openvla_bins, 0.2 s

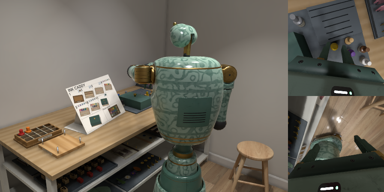R 407 271 1959, -2 95 32, 99 -2 12, 110. L 29 -76 2164, -19 69 70, 93 -10 35, 36. Base. Camera 1573, 2 -95 -32

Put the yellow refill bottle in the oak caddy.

128 128 128 128 128 128 255 129 135 131 128 128 128 84 128 128 128
